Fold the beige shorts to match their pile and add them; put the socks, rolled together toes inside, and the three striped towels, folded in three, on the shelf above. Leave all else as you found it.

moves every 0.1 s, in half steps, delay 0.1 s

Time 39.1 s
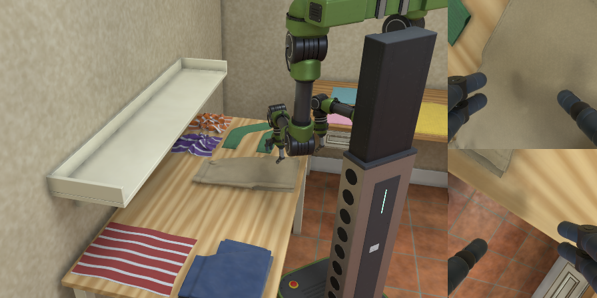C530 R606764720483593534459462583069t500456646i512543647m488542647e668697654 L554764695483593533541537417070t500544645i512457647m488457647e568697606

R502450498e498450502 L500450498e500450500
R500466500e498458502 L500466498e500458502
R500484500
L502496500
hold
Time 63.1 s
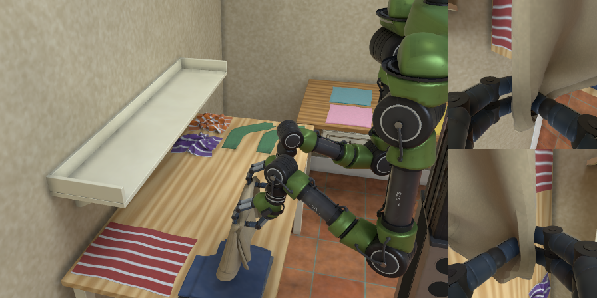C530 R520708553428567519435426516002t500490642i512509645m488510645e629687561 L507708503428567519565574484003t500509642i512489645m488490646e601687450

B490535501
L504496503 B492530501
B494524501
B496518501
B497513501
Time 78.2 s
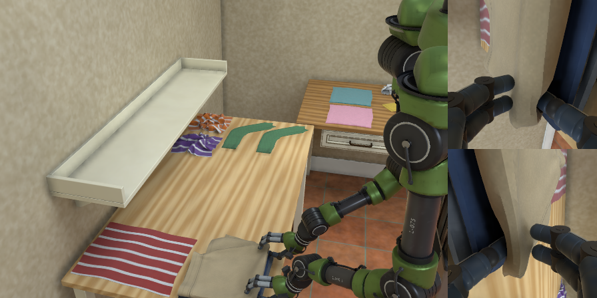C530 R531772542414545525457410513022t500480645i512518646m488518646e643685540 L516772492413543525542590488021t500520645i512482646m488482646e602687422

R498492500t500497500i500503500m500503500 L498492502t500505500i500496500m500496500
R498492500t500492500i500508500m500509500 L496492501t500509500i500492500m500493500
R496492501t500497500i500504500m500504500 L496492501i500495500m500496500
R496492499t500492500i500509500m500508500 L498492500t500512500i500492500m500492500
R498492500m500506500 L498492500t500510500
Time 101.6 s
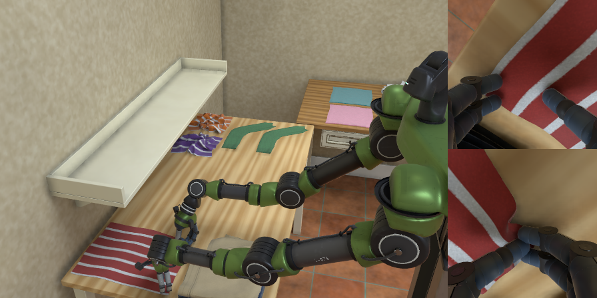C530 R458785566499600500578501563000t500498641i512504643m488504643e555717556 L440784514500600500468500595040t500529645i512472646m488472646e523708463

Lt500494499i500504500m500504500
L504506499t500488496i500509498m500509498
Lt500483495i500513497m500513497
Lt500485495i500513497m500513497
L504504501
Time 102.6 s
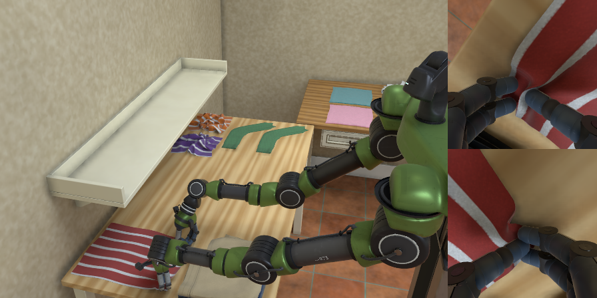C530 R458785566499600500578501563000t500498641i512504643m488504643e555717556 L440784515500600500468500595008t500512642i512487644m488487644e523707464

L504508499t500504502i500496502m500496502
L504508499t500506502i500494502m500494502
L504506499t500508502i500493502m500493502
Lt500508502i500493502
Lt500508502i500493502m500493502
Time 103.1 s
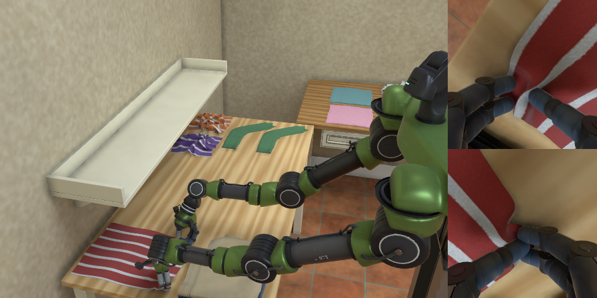C530 R458785566499600500578501563000t500498641i512504643m488504643e555717556 L440784515499600500468500595014t500516644i512485645m488485645e522706464

Lt500504502i500496502m500496502
Lt500498500i500501501m500500501
L507508497t500492498i500505499m500505499
Lt500487495i500509497m500509497
L506506499t500487495i500510497m500510497
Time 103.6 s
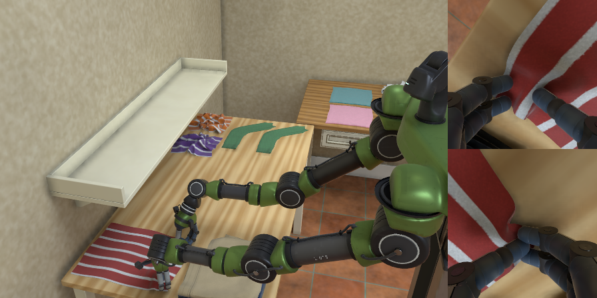C530 R458785566499600500578501563000t500498641i512504643m488504643e555717556 L440784515499600500468500595014t500515644i512484645m488484645e522706464

L504504501t500488495i500510497m500510497
Lt500490496i500509498m500509498
L504502501t500491497i500508498m500508498
L504504501t500493497
Lt500494498i500504499m500506499
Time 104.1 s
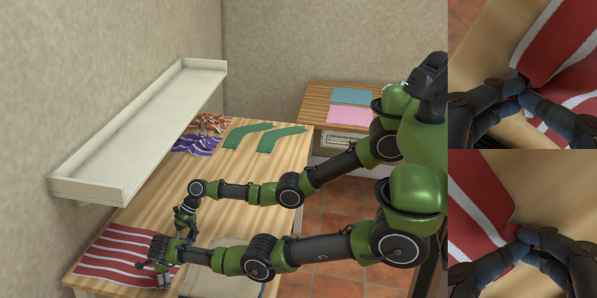C530 R458785566499600500578501563000t500498641i512504643m488504643e555717556 L440785515500600500468500595000t500504640i512494643m488492643e522705464

L504506501t500497500i500503500m500504500
L504506499t500499500i500501500m500503500
Lt500497500i500502500m500504500
L504506499t500495499i500504499m500506499
Lt500493497i500506498m500508498
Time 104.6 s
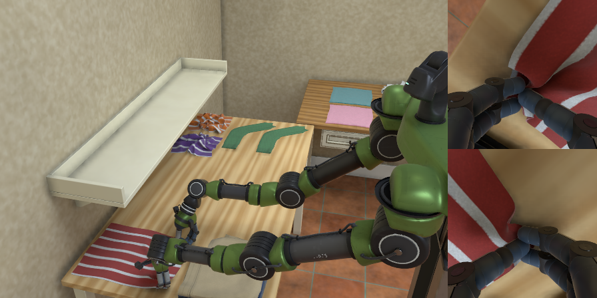C530 R458785566499600500578501563000t500498641i512504643m488504643e555717556 L440785516500600500468500595000t500505641i512494644m488492644e521704465

L504506501t500486492i500512494m500514494
Lt500485491i500513494m500515494
hold
L506504499
hold
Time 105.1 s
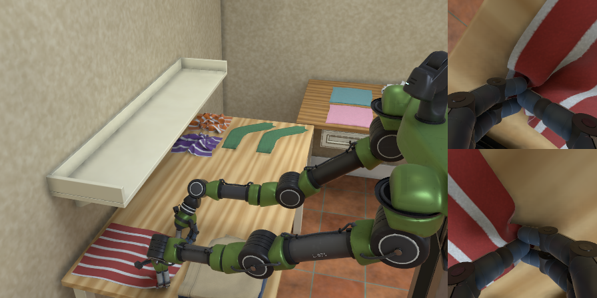C530 R458785566499600500578501563000t500498641i512504643m488504643e555717556 L439784516500600500468500595000t500504641i512496643m488493644e521703465

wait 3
L507506497
hold
hold
R504494499 L507494497t500485492
R506482501500502500500 L509482495500500502500
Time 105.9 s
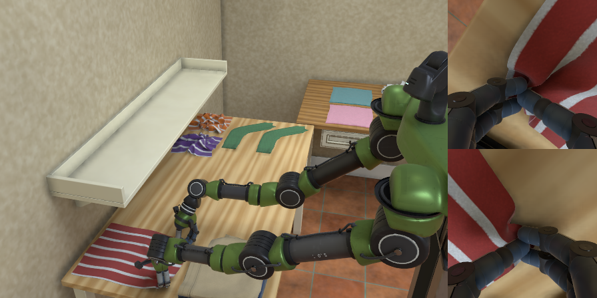C530 R458785566499600500578501563000t500498641i512504643m488503643e555717556 L440784516500600500468500595000t500504641i512496643m488493644e521704465

R506472501502502502500 L509472493501500504500
R506464501501500504500 L509466493501500504500i500512494m500514493
R506462501501500504500 L509462493501500504500t500487493m500512494
R506462503501500504500 L509462493501500504500
R506466503 L507466493
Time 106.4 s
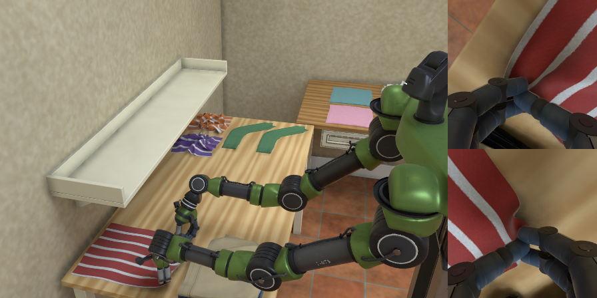C530 R458778567497600501578502562000t500498641i512504643m488503643e558720555 L441778515497600501468498595000t500500640i512497643m488497644e527714462

R504464501502500502500 L507464495499500504500m500512494
R504450501503500507500 L507450495501500506500
R507436497503500509500 L509436497502500510500i500512495
R509428497502500510500 L509428495504500511500t500507505i500497503m500497503
R509448497503500509500 L509448497503500509500t500505505i500499503m500499503
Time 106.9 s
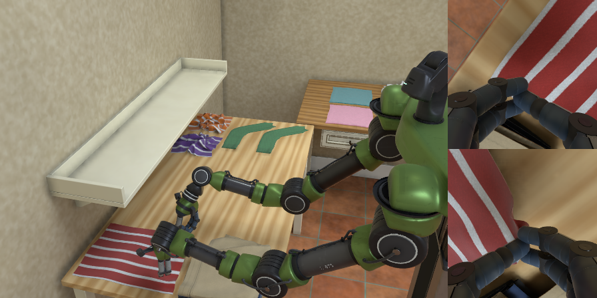C530 R459766567492600503578505562000t500498641i512504643m488503643e561723554 L442766514491600503468495595000t500501641i512496644m488496645e531719460

R504472499501500504500 Lt500506503i500498501m500498501
Lt500493497i500508497m500508497
Lt500484491i500514493m500515493
Lt500490495i500509496m500509496
Lt500498499i500502499m500502499
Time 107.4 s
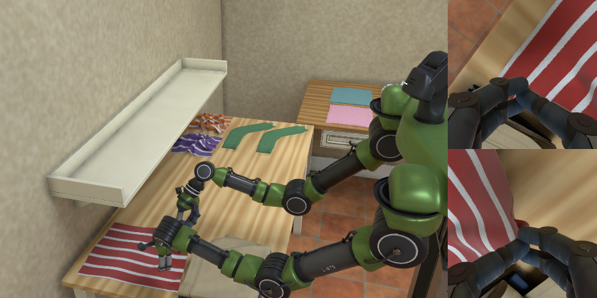C530 R459763567490599503578506562000t500498641i512504643m488503643e561724554 L442763514489599503468494595000t500502643i512497645m488498645e532720460

Lt500502501i500499500m500499500
hold
R502492498e496490501 L502492498e496490501
R502480498e496478501 L502480498i500501500m500501500e496478501
R502464498e496462501 L502464498e496462501
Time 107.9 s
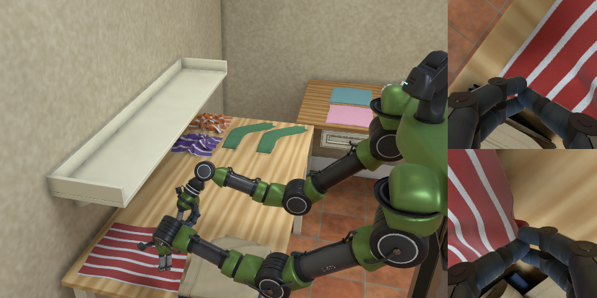C530 R459762567490599503578506562000t500498641i512504643m488503643e561723554 L442762514489599503468494595000t500504644i512496645m488496646e532719460

R502450498e496450501 L502450498e496450501
R502438498e494444501 L502438498e493444503
R502438500e494444501 L502438498e493444503
R502442500e494446501 L502442500e495444503
R502448500e496446501 L502448500e496446501
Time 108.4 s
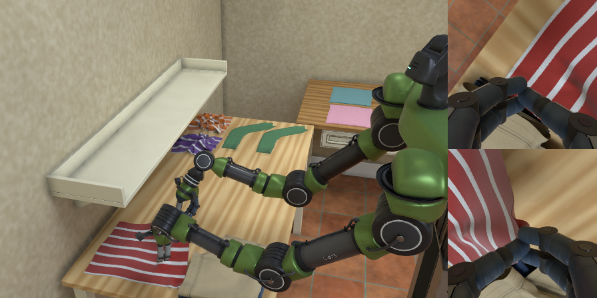C530 R459749567490599503578506562000t500498641i512504643m488503643e561712554 L442750514489599503468493595000t500504644i512496646m488496646e532708460

R502452498e496446501 L502452500e496446501
R502450498e496446501 L502450498e496446501
R502450498e496446501 L504450499e496446501
R502450498e496446501 L504450499e496446501
R502448498e496446501 L502450498e496446501
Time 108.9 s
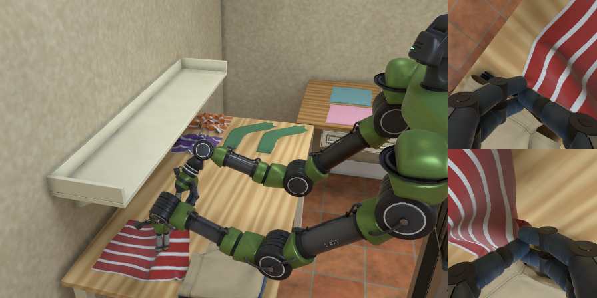C530 R459738567490599503578506562000t500498641i512504643m488503643e561701554 L442739515489599503468493595000t500504644i512496646m488496646e532697460

R502450498e496446501 L502452498e496446501
R502450500e496446501 L502452498e496446501
R502456500e498448502 L502456498e496446501
R502466500e498454502 L502466498e498452502
R504482499e498470500 Le496468501
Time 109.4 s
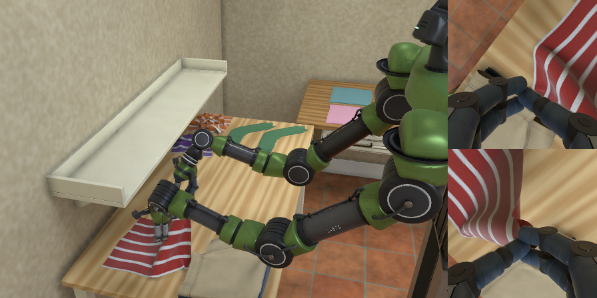C530 R459729567490599503578506562000t500498641i512504643m488503643e561690554 L442729514489599503468494595000t500504644i512496646m488496646e532686460

hold
hold
hold
hold
hold
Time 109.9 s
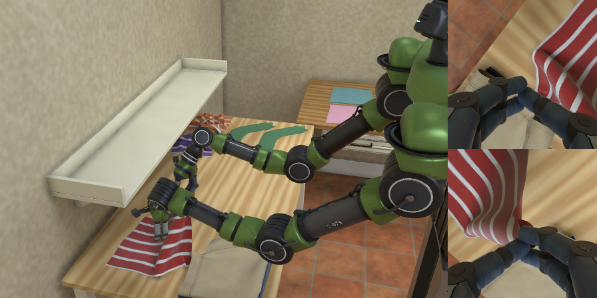C530 R459728567490599503578506562000t500498641i512504643m488503643e561689554 L442728514489599503468494595000t500504644i512496646m488496646e532685460

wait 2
R508506515 L512484512t500501501i500499500m500500499
R511514532500500502500 L522470526t500510502i500490501m500490501
R515518545 L529460537500500502500t500519502i500477502m500477502
R517518547 L530458539t500529501i500472501m500473501
R517518547502500502500 L530458539t500524500i500478500m500478500
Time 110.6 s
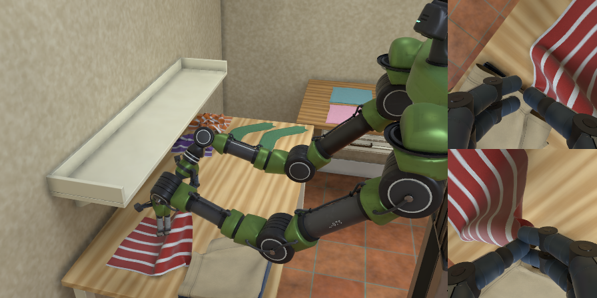C530 R461731572489599503578507562000t500498641i512504643m488503643e563689557 L445724519489599503468493595018t500517646i512482647m488482647e534685463

R517520547 L529458537502500502500m500487499
R515520545502500502500 L531460537
R515520545 L529460537
R517518545 L529460537
R517520547500500502500 L529460537
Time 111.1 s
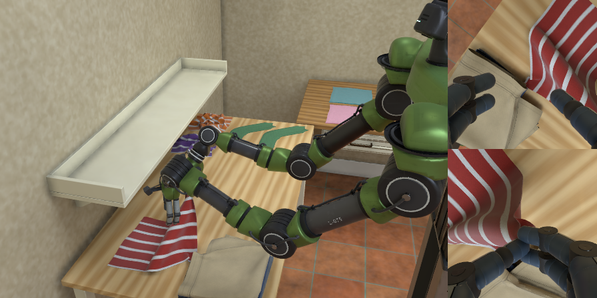C530 R464736583488599504578507562000t500498641i512504643m488503643e565690561 L451715528487599504468492594055t500537646i512465647m488465647e536685467

R517520547 L531460537500500502500
R516518543501500504500 L529462535
R512510528 L521472523
hold
hold
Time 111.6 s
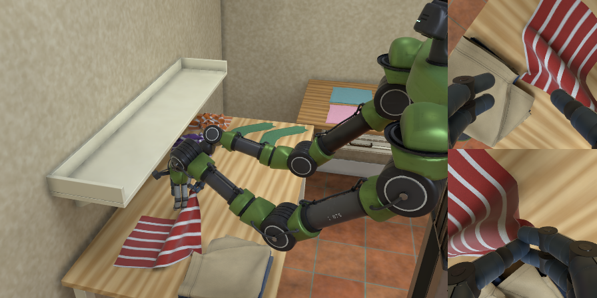C530 R467740592486599504578508562000t500498641i512504643m488503643e567690564 L457708535486599503468492595055t500537646i512465647m488465647e537684471

hold
hold
R502498498
hold
hold
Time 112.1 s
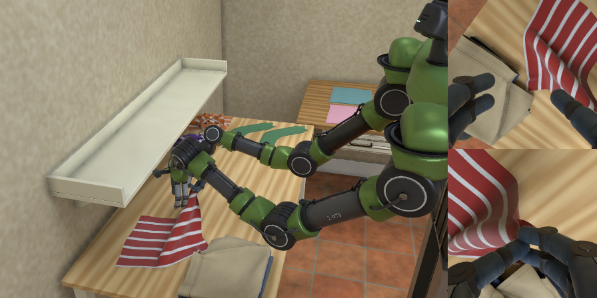C530 R467740593486599504578508563000t500498641i512504643m488503643e567690564 L457707536487599503468492594055t500537646i512465647m488465647e537684471

L503498496
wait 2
R503500496 L503502496
R502508498e493504503 L502510498e496508499
R502522498e493518503 L502522498e496522501
R500538498e493532503 L502538498e496536501
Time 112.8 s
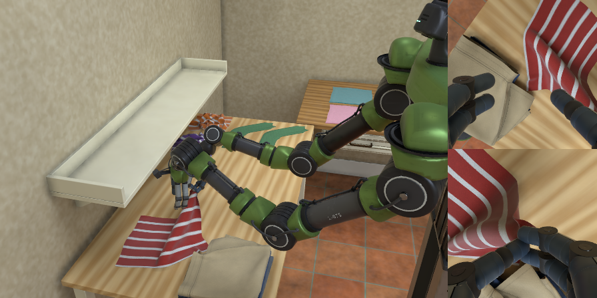C530 R467741593486599504578508563000t500498641i512504643m488503643e567692565 L457708535487599504468492594055t500537646i512465647m488465647e537685471

R500550498e493540503 L500550498e498544500
R500554498e493542503 L500556498e498548500
R503554496e493544503 L503556496e498548498
R503548496e496544501 L503548496e498546500
R505546497e495544503 L503546496e498546500
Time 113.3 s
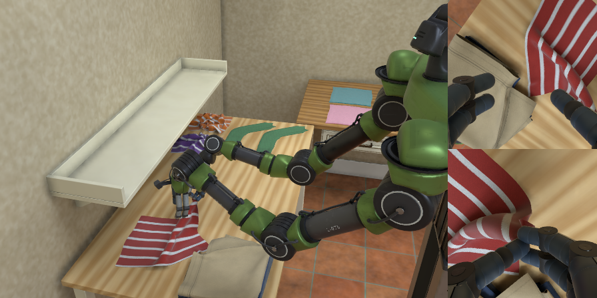C530 R466752593486599504578508563000t500498641i512504643m488503643e567700565 L457719536487599503468492594055t500537646i512465647m488465647e537694471

R502544498e493542503 L503546496e496546501
R502544498e493542503 L502544498e496546501
R502544498e493542503 L502546498e496546501
R502546498e493542503 L502546498e496544501
R502546498e493542503 L502546498e496544499
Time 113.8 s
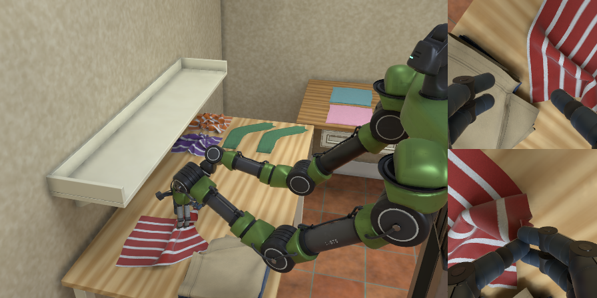C530 R467762593486599504578508563000t500498641i512504643m488503643e567711565 L457730535487599504468492594055t500537646i512465647m488465647e537705471

R503544496e493542503 L502544498e496544501
R503544496e493542503 L502544498e496544499
R503542496e493542503 L503544496e496544499
R502544498e493542503 L501544496e496544499
R502540498e493542503 L501542496e496544501
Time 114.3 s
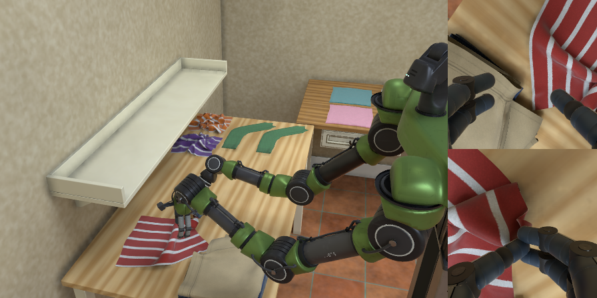C530 R467773593486599504578508563000t500498641i512504643m488503643e567722564 L457740535487599503468492594055t500537646i512465647m488465647e537716471

R502534498e493542503 L500534498e493542503
R502520498e493530503 L502520498e493528503
R502508498500500500500
hold
hold
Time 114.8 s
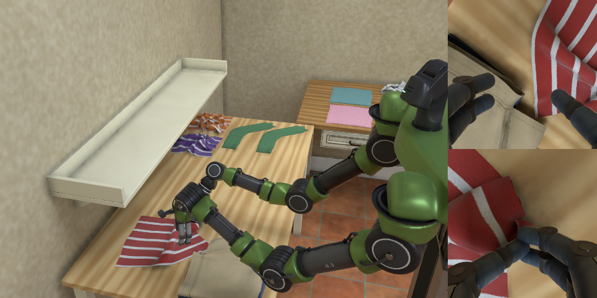C530 R467780593486599504578508563000t500498641i512504643m488503643e567730565 L457747535487599503468492594055t500537646i512465647m488465647e537724471

hold
R500498498
hold
R503498507 L502500502
R508498526 L505502509
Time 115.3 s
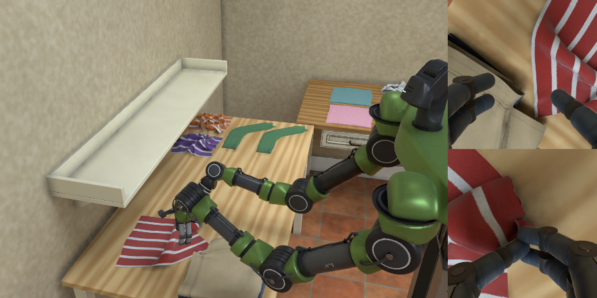C530 R467780593486599504578508563000t500498641i512504643m488503643e567730565 L457747535487599503468492594055t500537646i512465647m488465647e537724471

R514498543 L508504515500500498500
R516498551 L507504519
R516500551 L507504521500500498500
R516500551 L507504519500500498500
R516498551 L507506519
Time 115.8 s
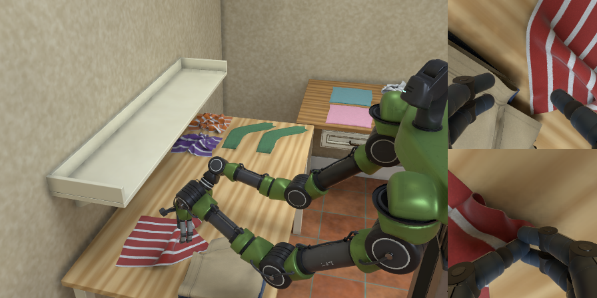C530 R469780603486599504578508563000t500498641i512504643m488503643e567728569 L458748540488599503468493594055t500537646i512465647m488465647e537722473

R516496551 L507506517500500498500
R516498551 L507506519
R516500551 L507504519500500498500
R512498540 L508502515
R509498524
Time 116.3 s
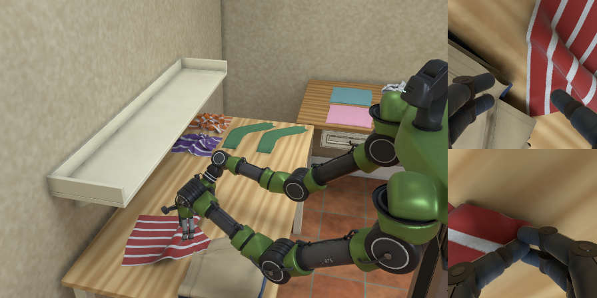C530 R472780615486599504578508563000t500498641i512504643m488503643e566725575 L459750544490599503468494594055t500537646i512465647m488465647e537721475

L502500500
R502496498
hold
hold
R502498498500498500500
hold
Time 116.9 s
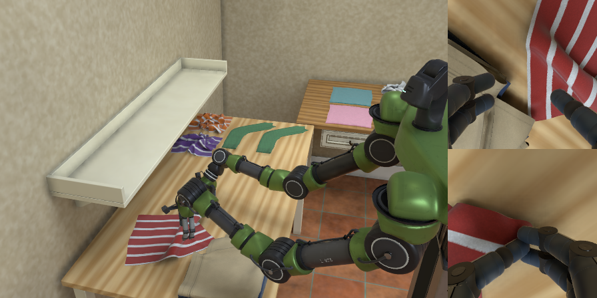C530 R473780617486599504578508563000t500498641i512504643m488503643e566724577 L459750545490599503468493594055t500537646i512465647m488465647e537720476

B500495500
B501486500
R502498500 L504498501 B503476500
B504466499
B504458499
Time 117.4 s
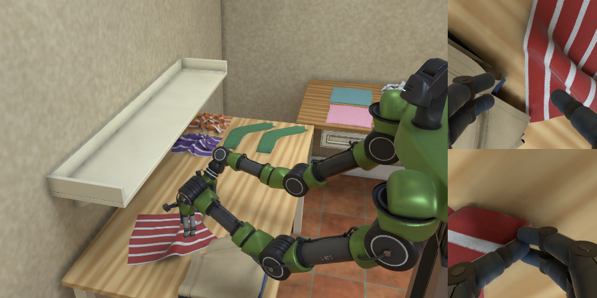C530 R474780623486599504577508563000t500498641i512504643m488503643e568723587 L460750551490599504468493594055t500537646i512465647m488465647e538720485

B504451499
B505446499
B506442499
B506440499
B506439499
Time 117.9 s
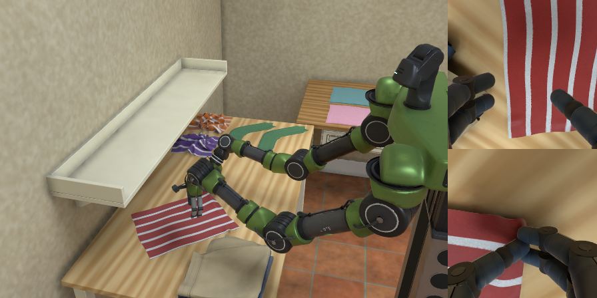C530 R479780650486599504577508563000t500498641i512504643m488503643e572723610 L465750578490599503468493595055t500537646i512465647m488465647e543720509

B506440499
B505443499
B505448499
B504454499
B504461499
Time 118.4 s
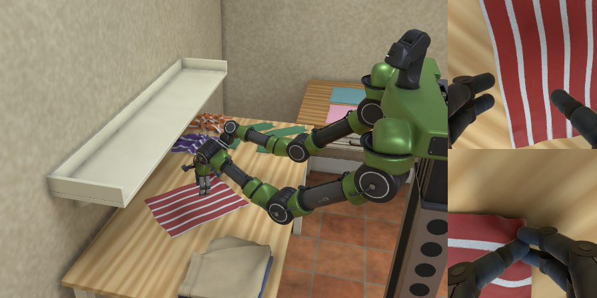C530 R485780682486599503578508563000t500498641i512504643m488503643e578724641 L471750611490599503469494595055t500537646i512465647m488465647e548720540

B503469499
B502479499
B501489500
hold
hold
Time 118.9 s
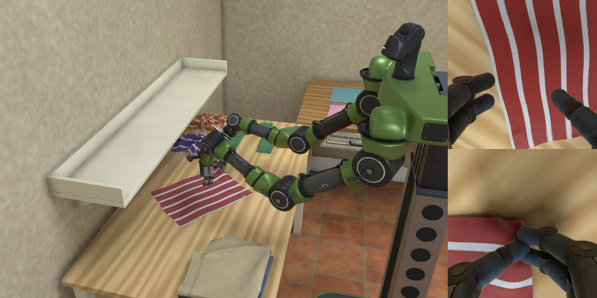C530 R489780697486599503578509562000t500498641i512504643m488503643e581724656 L474750626490599503469494595055t500537646i512465647m488465647e551720555

hold
hold
hold
hold
hold
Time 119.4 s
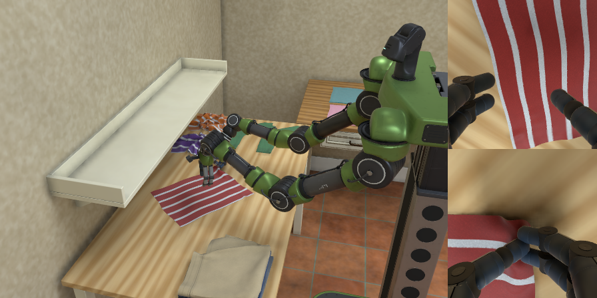C530 R488780697486599504578508562000t500498641i512504643m488503643e581723656 L474750625490599503469493595055t500537646i512465647m488465647e551720555

hold
hold
hold
hold
hold
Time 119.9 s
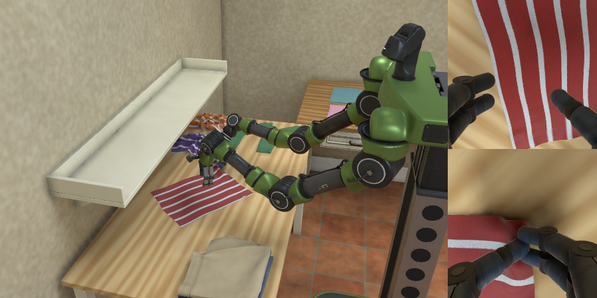C530 R488780697486599504578508562000t500498641i512504643m488503643e581723656 L474750625490599503469494595055t500537646i512465647m488465647e551720555

R501496496 L501498496
R501496494 L501498494 B500499500
R501496492 L501498492 B500498500
R502498490 L502498490 B500497500
R500498490 L500498490 B500496500
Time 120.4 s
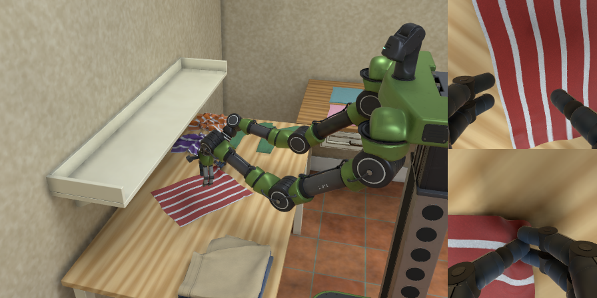C530 R488780697486599504578508562000t500498641i512504643m488503643e581724656 L474750625490599503469494595055t500537646i512465647m488465647e551720555

R498498486 L498498488 B500495500
R498498484 L498498486 B500494500
R499498482 L497498481 B500493500
R497498481 L497498479 B500493500
R497498479 L497498479 B500492500
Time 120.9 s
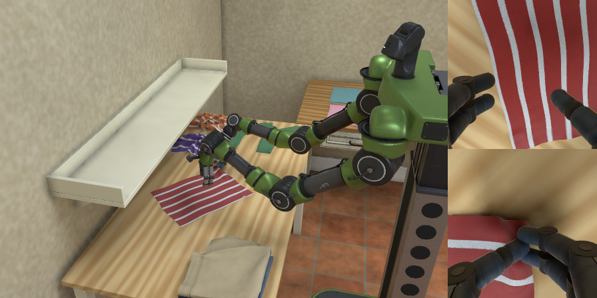C530 R488780697486599504578508563000t500498641i512504643m488503643e582725658 L474750625490599504469493595055t500537646i512465647m488465647e552721557

R495498477 L495498477 B500491500
R496498475 L496498475 B500490500
R496498475 L496498473 B500490499
R494496473 L494498471 B501489499
R494496471 L494498471 B501489500
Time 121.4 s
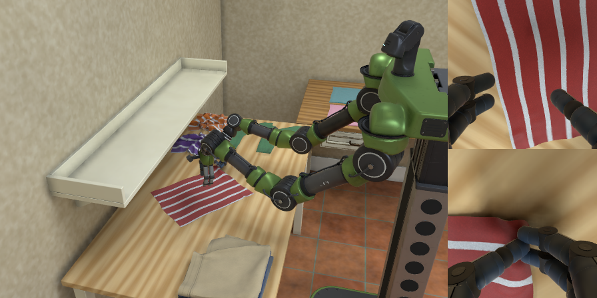C530 R489780697486599504578508562000t500498641i512504643m488503643e584726660 L474750626490599503469493595055t500537646i512465647m488465647e553723559

R493498469 L493498469 B500488500
R493498467 L493500467 B500487500
R493496465 L493498465 B500486500
R493498465 L493498467 B500486500
R493498465 L493498465 B500486500
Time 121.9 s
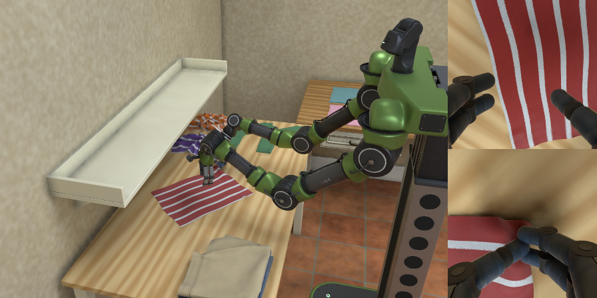C530 R489780697487599504578508562000t500498641i512504643m488503643e586728663 L474750626490599504469493595055t500537646i512465647m488465647e554725562

R492498462 L492498462 B500485500
R492498462 L492498460 B500484500
R492498460 L492498460 B500484500
R492498460 L492498460 B501484500
R490498460 L492498460 B501484500
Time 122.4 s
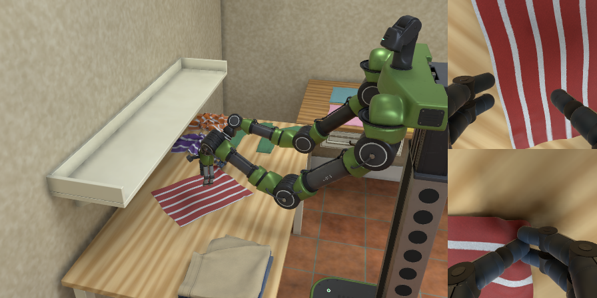C530 R489780697486599504578508562000t500498641i512504643m488503643e588730667 L474750626490599504469493595055t500537646i512465647m488465647e556726566

R490498458 L490500458 B500484500
R490498458 L490500458 B500483499
R492496458 L491498456 B500483499
R490498458 L490496458 B500483500
R490498458 L490498458 B500483500
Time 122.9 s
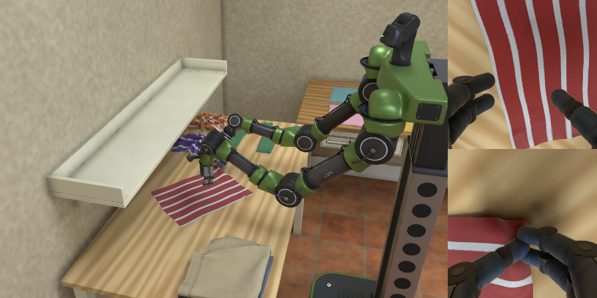C530 R489780697486599504578508562000t500498641i512504643m488503643e590731673 L474750626490599504469493595055t500537646i512465647m488465647e558728572

R491498456 L490498458 B500482500
R491498456 L490500458 B500483500
R490498458 L490498458 B501483500
R490498458 L491498456 B501483500
R490498458 L490498458 B500483500
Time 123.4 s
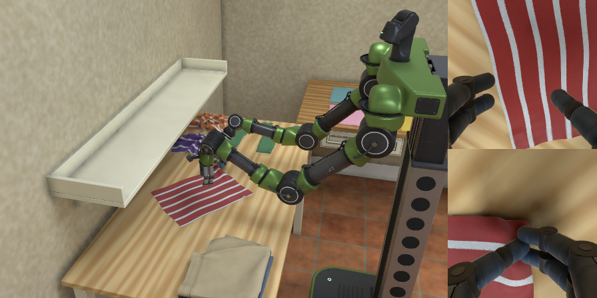C530 R489780697486599504578508562000t500498641i512504643m488503643e592732677 L474750626490599504469493595055t500537646i512465647m488465647e559729576

R492498458 L492500458 B500483500
R492496458 L492498458 B500483500
R492496460 L492498460 B500484500
R490498460 L490498462 B500484499
R492498462 L492498462 B500484499
